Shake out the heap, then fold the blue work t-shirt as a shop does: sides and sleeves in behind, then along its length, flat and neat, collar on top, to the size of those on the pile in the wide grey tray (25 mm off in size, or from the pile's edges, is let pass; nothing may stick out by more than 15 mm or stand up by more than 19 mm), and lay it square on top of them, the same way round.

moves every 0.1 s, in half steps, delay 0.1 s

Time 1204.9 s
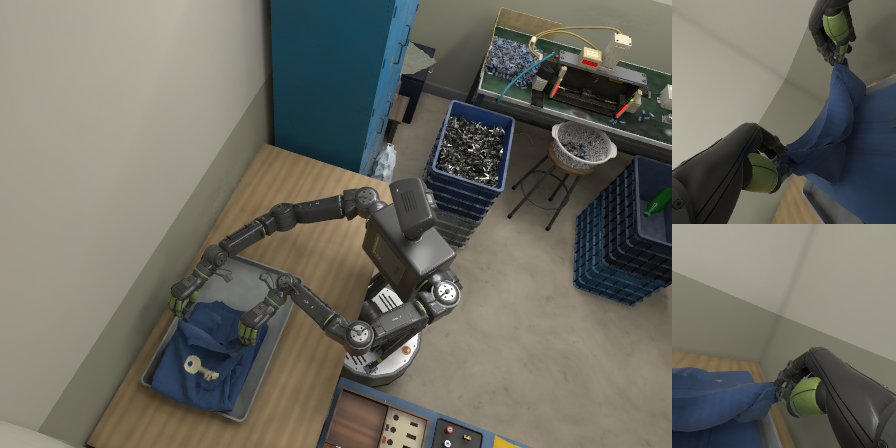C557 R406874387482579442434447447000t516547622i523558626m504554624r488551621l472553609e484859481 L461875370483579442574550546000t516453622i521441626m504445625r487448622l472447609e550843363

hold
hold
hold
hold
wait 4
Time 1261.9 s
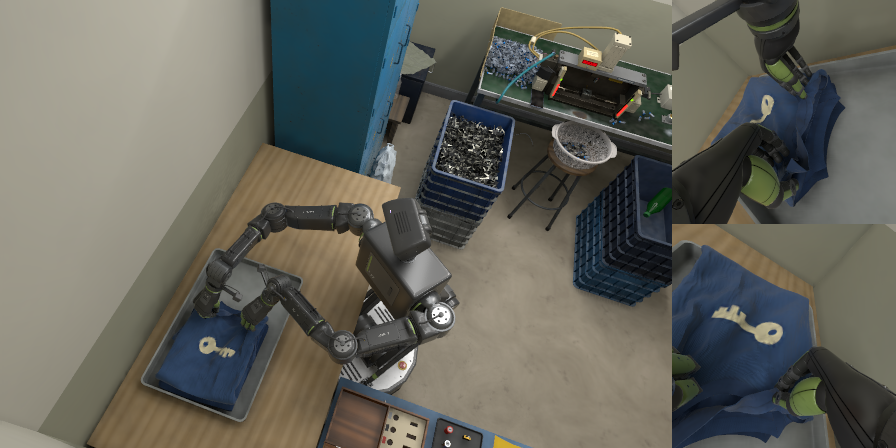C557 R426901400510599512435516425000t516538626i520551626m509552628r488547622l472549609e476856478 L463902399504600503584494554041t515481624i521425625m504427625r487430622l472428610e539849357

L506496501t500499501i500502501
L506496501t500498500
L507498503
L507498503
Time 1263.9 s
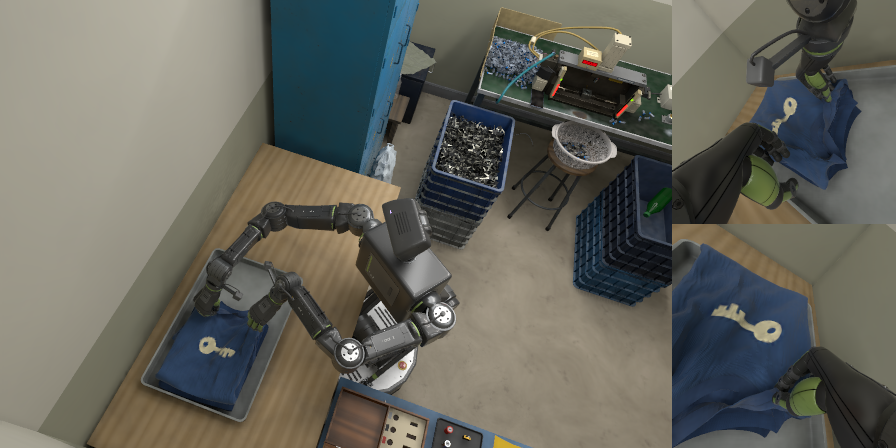C557 R426900402511599512435516426000t516538626i520551626m509552628r488547622l472549609e476855479 L472884391504600503581495558033t515477624i521430625m504427625r487428621l472426609e543837346

R505494505 L515480479t501490498i500505499
Lt499504501i500497500m500500501
R502498500
hold
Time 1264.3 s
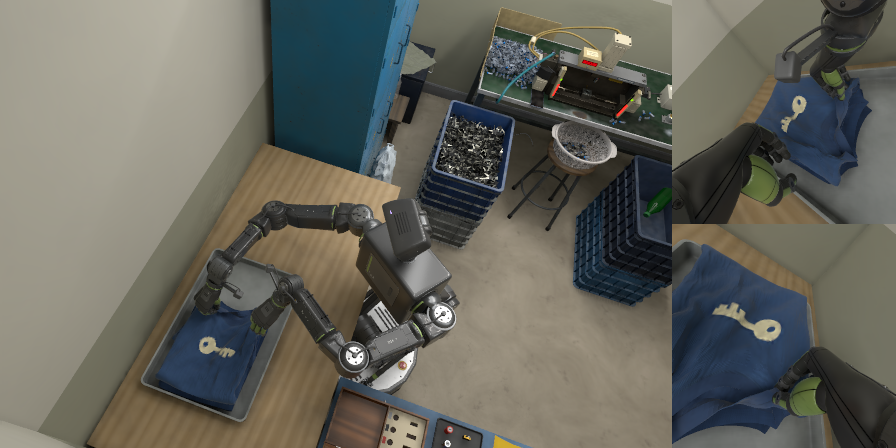C557 R426900403511599512435516426000t516538626i520551626m509552628r488547622l472549609e477855480 L473882388504600503580495559030t515475624i521430625m504429626r487428621l472426609e544835344

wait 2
L504498499
R504496497
L504498499
hold
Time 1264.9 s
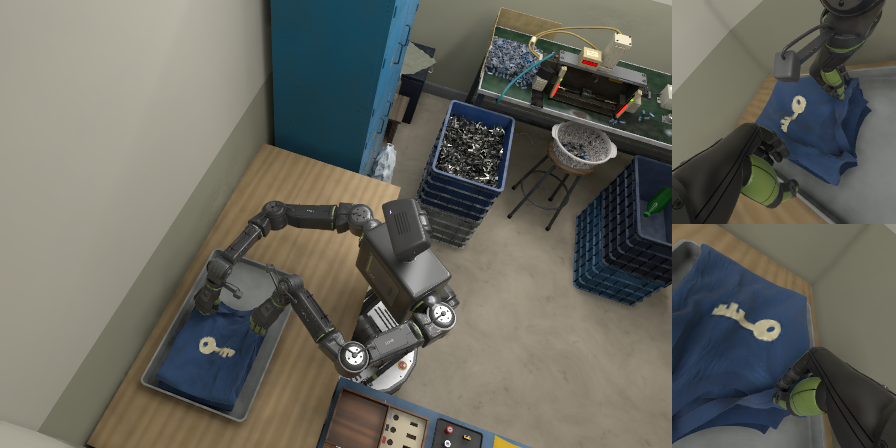C557 R427900403511599512435516426000t516538626i520551626m509552628r488547622l472549609e476855480 L474882388504600503580495559034t515477625i521429625m504428626r487428621l472426609e544835344

hold
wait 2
R504496501498500502500
R506496509496502503500
R505496517495502505500
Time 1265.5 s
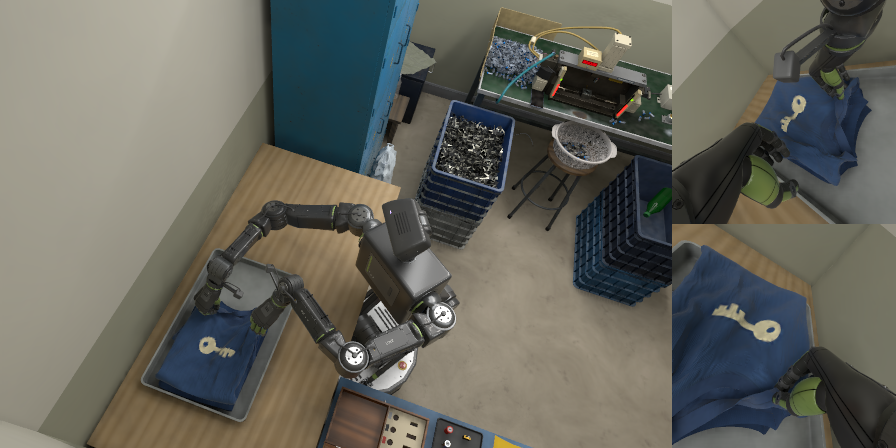C557 R427899403510599511434515426000t516538626i520551626m509552628r488547622l472549609e477855482 L474882388504600503580495559034t515477625i521429625m504428626r487428621l472426609e544835344

R506496521495504505500
R507496519495504505500
R507500517495504505500
R507504517495504505500
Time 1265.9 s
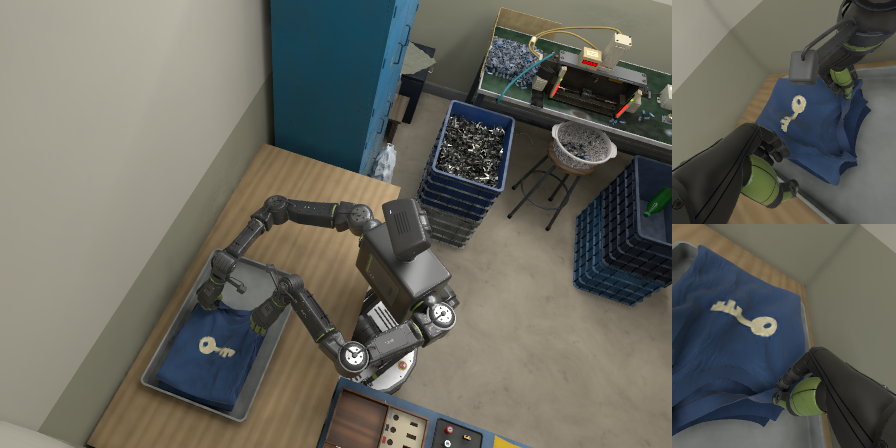C557 R427899407506600507432509428000t516538626i520551626m509552628r488547622l472549609e478856488 L474882388504600503580495559034t515477625i521429625m504428626r487428621l472426609e544835344

R507506517495504505500
R507506517495504505500
R506508511495504505500
R506510509497502505500
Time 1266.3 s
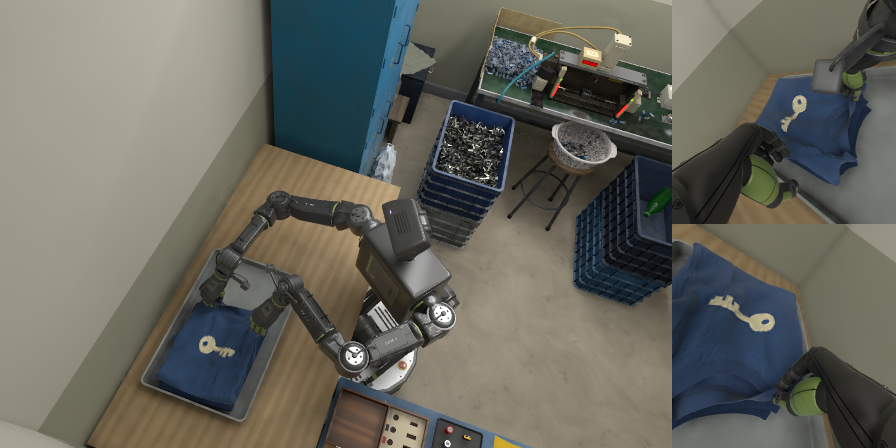C557 R428902411502600503429504430000t516538626i520551626m509552628r488547622l472549609e480858494 L474882388504600503580495559034t515477625i521429625m504428626r487428621l472426609e544835344

R505508507497502505500
R505508507495502505500
hold
R504500501
